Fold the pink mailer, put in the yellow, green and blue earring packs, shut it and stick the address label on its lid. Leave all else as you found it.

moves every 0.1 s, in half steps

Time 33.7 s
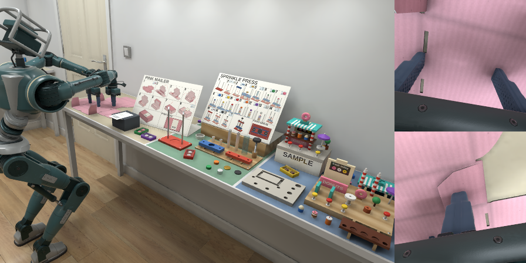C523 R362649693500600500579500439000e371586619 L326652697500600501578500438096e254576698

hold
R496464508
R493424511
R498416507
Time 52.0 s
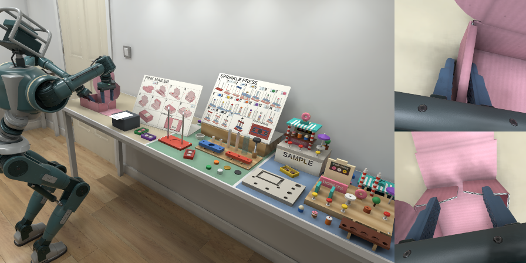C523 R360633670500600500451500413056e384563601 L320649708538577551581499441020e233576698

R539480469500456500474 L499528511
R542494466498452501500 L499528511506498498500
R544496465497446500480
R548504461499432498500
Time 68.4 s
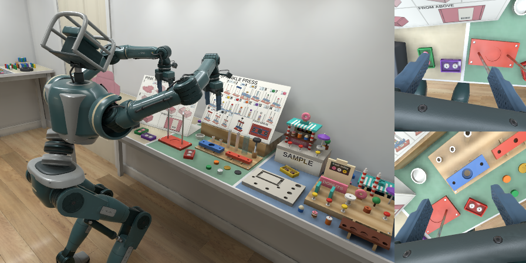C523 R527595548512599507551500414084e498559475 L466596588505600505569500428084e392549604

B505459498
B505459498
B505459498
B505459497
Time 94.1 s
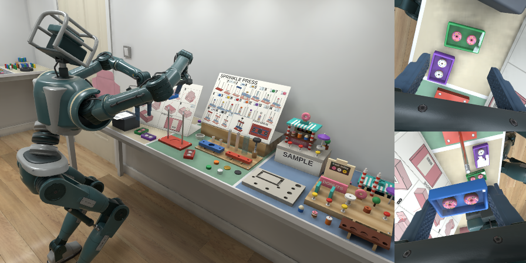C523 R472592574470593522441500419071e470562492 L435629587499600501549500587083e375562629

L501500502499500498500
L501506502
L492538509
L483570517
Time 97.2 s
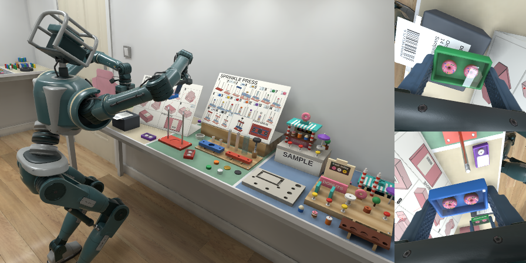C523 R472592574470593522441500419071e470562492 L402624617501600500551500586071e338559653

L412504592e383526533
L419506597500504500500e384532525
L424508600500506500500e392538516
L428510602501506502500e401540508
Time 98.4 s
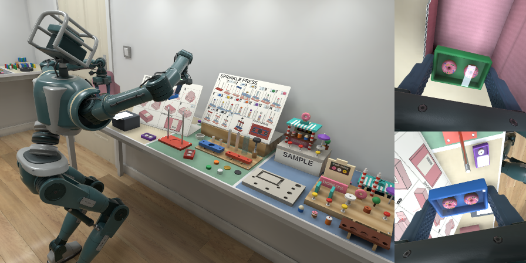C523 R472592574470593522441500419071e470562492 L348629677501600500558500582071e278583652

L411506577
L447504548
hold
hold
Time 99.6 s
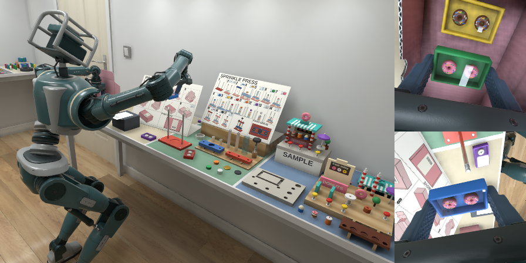C523 R472592574470593522441500419071e470562492 L336646687500600500557500582071e272590649

L500546500
L500530500500500500512
hold
hold
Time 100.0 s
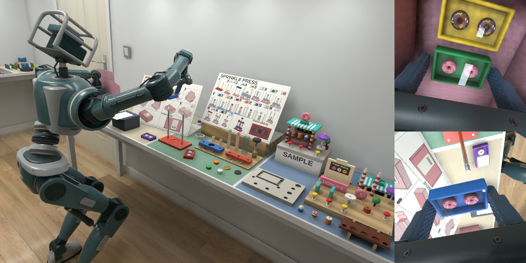C523 R472592574470593522441500419071e470562492 L336651687500600500557500582083e272591649

hold
hold
hold
R470500527 L500454500
R443502554 L503410497502502499500
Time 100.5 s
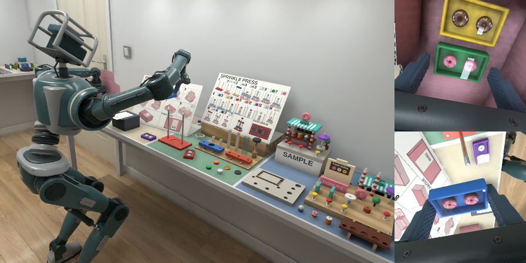C523 R467592578470593522441500419071e470561493 L336644687500600500557500582083e272590649

R432508563 L514398486504516499500
R435516563e495482545 L532410469507536502504e515474509
R438526560e495484548 L557436446511562504500e524468514
R440534559e498490548 L576466428515582503504e532468518
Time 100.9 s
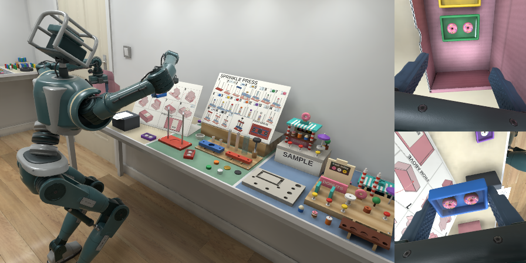C523 R453597591470593522441500419071e469558503 L345627679500600507582496557090e275585650

R441540558e498494551 L587484419518590503500
R441542558e496496552 L589486420518592503500
R444542558e494498556 L589486420518594503500
R443542557e492498560 L590484417517594502505
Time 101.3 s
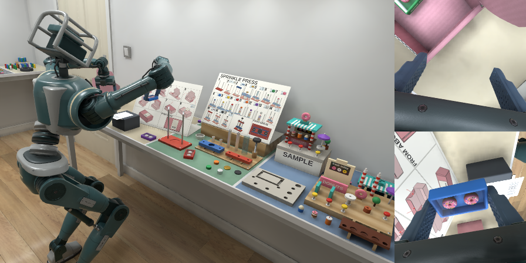C523 R440606603470593521441500419071e468556516 L365624662507598519599495490095e285578655

R443544557e489500563 L591486416515592503500
R443544557501498502500e486502565 L585486421515586503500
R444544558 L553492452510554502500
R446538554 L519498482
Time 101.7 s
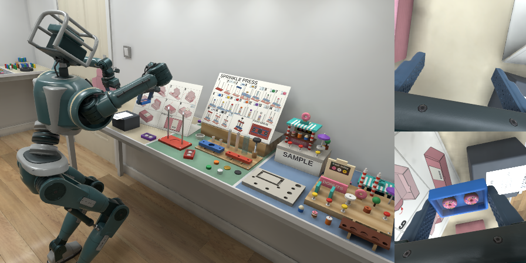C523 R429615614469593521442499419071e465557530 L379621649515596523582501443096e299570658

R465522533 L503502500499502498500
R489506509502500499500
R502500499
hold
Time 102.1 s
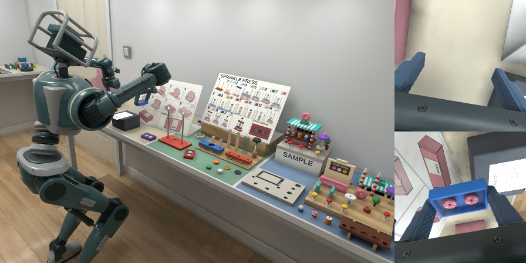C523 R425618618470593522442500419071e463557535 L379621649516596523582500443096e300570658

hold
R500500500
B500501500
B499503500
B498507500
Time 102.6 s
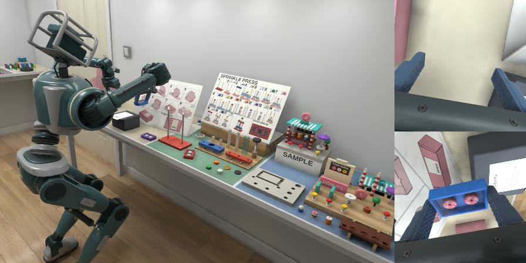C523 R424618619470593522442500419071e463558535 L379622649515596522582500443096e299570658

B497510500
B496514500
B495517500
B494520501
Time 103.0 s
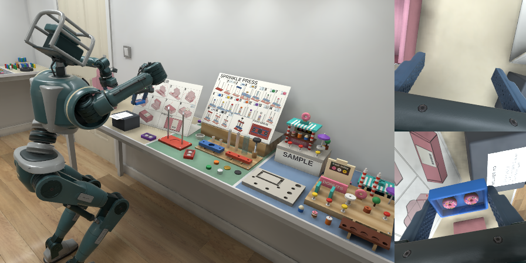C523 R420618621470593522442500419071e457558538 L375621651515596523582500443096e294570661

B493523501
B492526500
B491529500
B491531500
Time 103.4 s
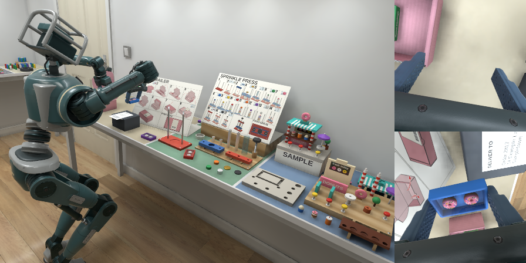C523 R410618626470593522442500419071e447558544 L365621656515596522582500443096e283570666

B490533501
L500500500 B490534501
B489536501
B489537500
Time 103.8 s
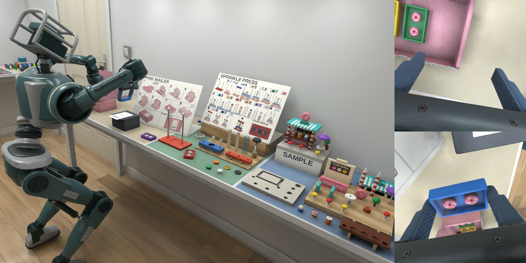C523 R394618634470593522442500418071e433558551 L349621664515596523582500443096e269570673

B489538500
B489538500
B488539501
B488539501
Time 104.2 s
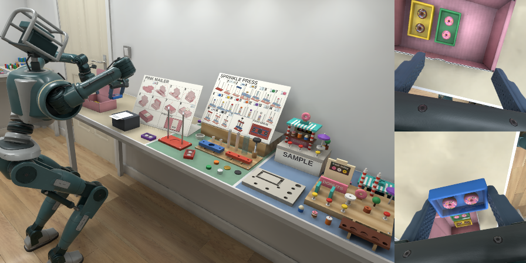C523 R381618641470593522442500418071e417558559 L335621672515596523582500443096e253570682

B488538501
B489537500
B489536500
B490535500
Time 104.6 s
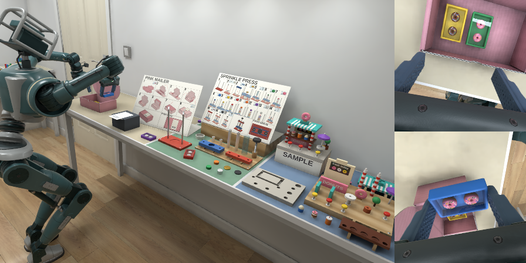C523 R365618649470593522442500418071e402558567 L319621679515596523582500443096e238570689

B490533501
B491531501
B491528501
B492526500
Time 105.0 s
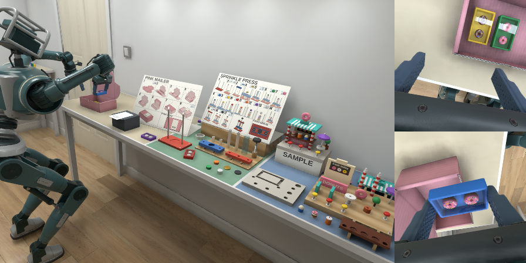C523 R350618657470593521443500418071e389558574 L305621687515596523582500443096e225570696

B493524500
B494521500
L500500500 B495517500
B496514500
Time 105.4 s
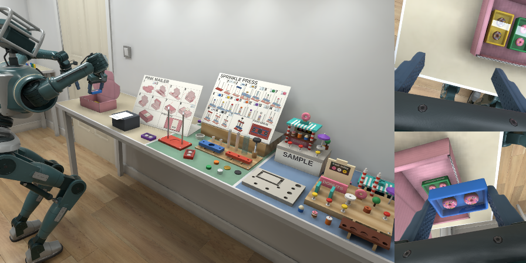C523 R342618661470593521443500418071e381558579 L297622691515596523582500443096e216570700

B497511500
B498508500
hold
hold
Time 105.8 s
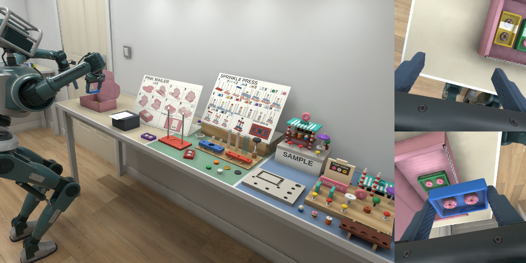C523 R338618663470593521443500418071e377558580 L293621693515596523582500443096e213570702

hold
R524524540
R546550576
R545578577
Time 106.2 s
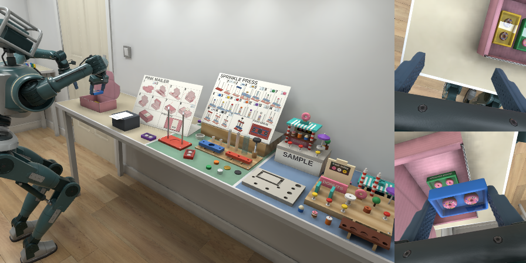C523 R343623671469593521443500418071e377563587 L293621693515596523582500443096e213570702

R530590556
R514592530
R504586512e501540520
R501570502e502528512
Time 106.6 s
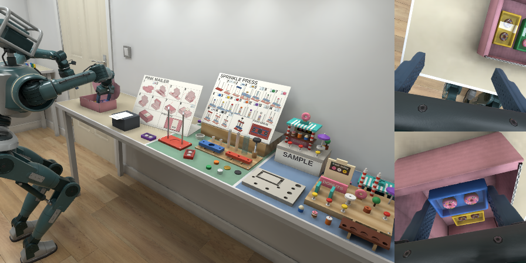C523 R347640679469593521443500418071e376574596 L293621693515596523582500443096e213570702

R500550500500500500512e501522507
R500528500
hold
hold
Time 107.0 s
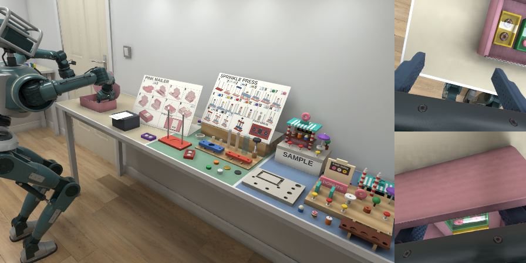C523 R347649680469593521443500418083e376578597 L293621693515596523582500443096e213570702

hold
hold
R500462500
R500424500
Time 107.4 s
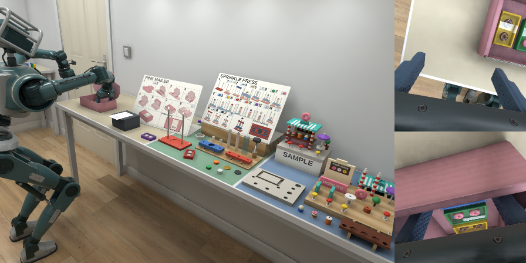C523 R347644680469593521443500418083e376576596 L293621693515596523582500443096e213570702

R505404496504498499500
R515410493506496498485
R540438480512492496500
R568470466521486491471e534488434 L503502497
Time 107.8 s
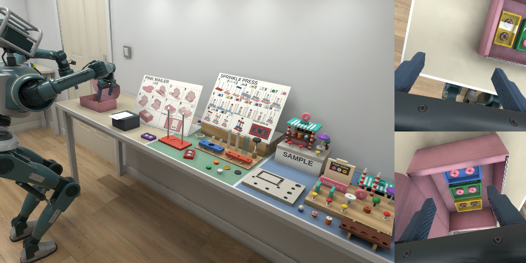C523 R351628677470592525445505416073e378569590 L293621693515596523582500443096e213570702

R580488459525482490500 L524506485
R578494460525482490474 L544512475
R575498465525482490500 L554516469
R570498472525482490477 L556516467
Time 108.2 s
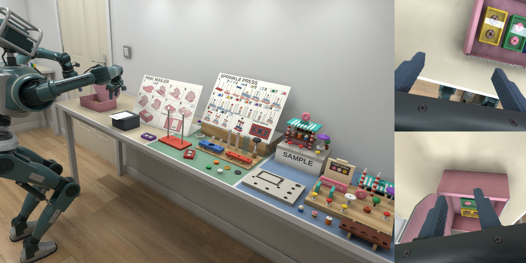C523 R369626669473588539458526413038e386571573 L301624689515596523582500443096e223568703

R558496489524482491500 L554514469
R546496509525482493479 L554514469e567486494
R537496527527482496500 L554516469e568486491
R530496537526482497485 L554514469
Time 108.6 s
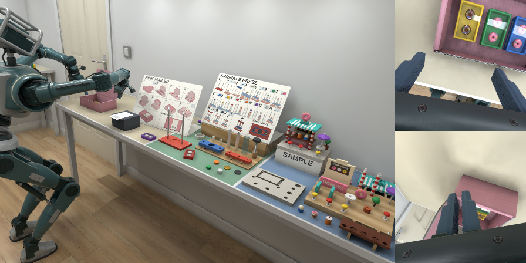C523 R380625671470579554473547416003e390578567 L314627681515596523582500443096e238565702

R524494545526482497500 L554514469
R519494552529482497500 L549514471
R519494552529482497500 L529508482
R516494549526484497500 L511502494
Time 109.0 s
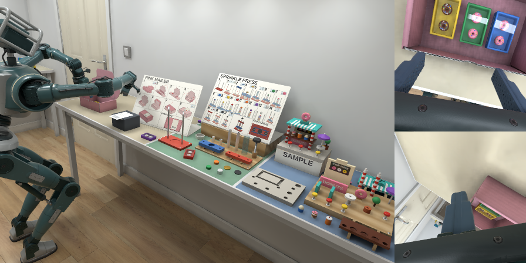C523 R385624682463567564485564425000e389586572 L323630676515596523582500443096e250565700

R510496531516490497500
L500500500500502500500
hold
hold
R500500500
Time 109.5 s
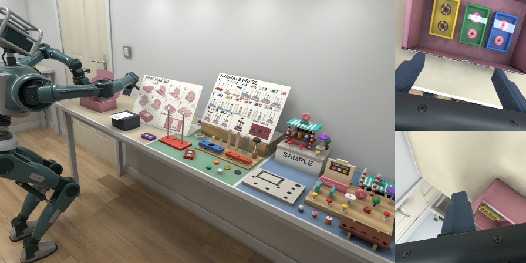C523 R385623685462564566488568427000e389589575 L323630676515596522582500443096e250565700

hold
L498500501
hold
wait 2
R486500511 L498522504
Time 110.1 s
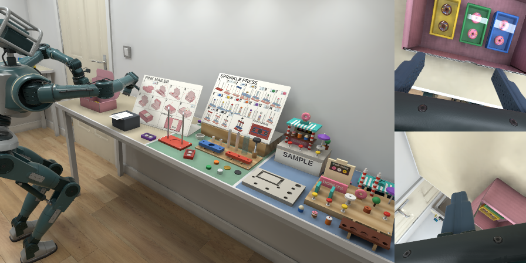C523 R385623685462564566488568427000e389589575 L323630677515596522582500443096e250565700

R474500521 L498542507
R467500526e492490519 L501548507
R468500518e494488512 L501542504
R468500490 L500530500500500500500
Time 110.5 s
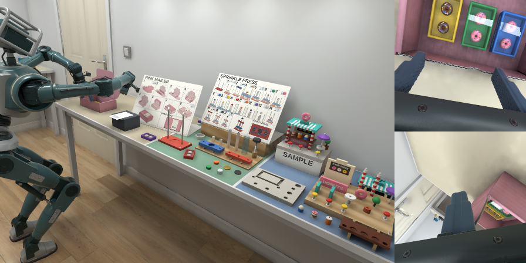C523 R379623689462564566488568427000e387588579 L323636678517596523582500443095e251568702

R470502463501500502500
R471504454504500505500
R468502464507500505500
R461502477509498505500
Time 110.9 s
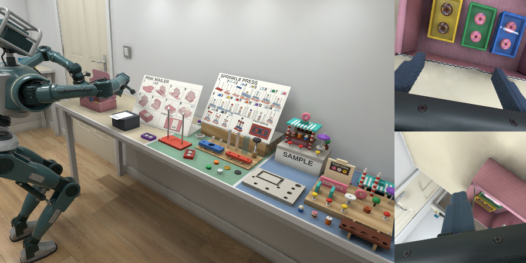C523 R372623681461561569486570430000e391587568 L323636678517596524582500443095e251568702

R459502487513496503500
R458502498516492497500
R461500506518488493500
R464500516518486491500
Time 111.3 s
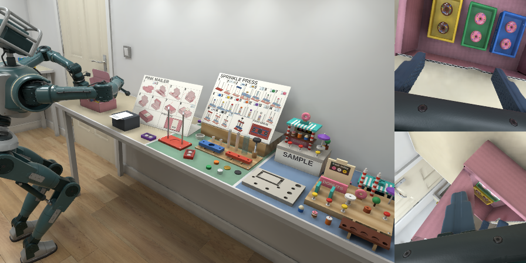C523 R363623679459554573491578438000e392590564 L323636678517596524582500443095e251568702

R467502526517486489500
R474502534514486486500
R481502536510486484500
R488502536510488484500e492498535
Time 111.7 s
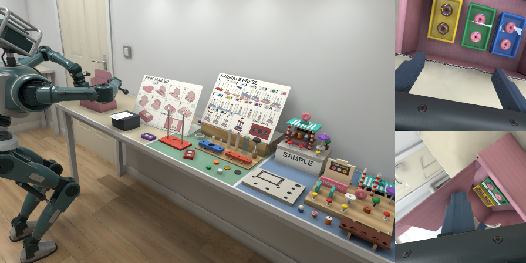C523 R358623684457550575504584446000e391593569 L323636678517596524582500443095e251568702

R489502534509490485500e492498535
R496502529506492488500
R503502526504494492500
R507502525505494493500
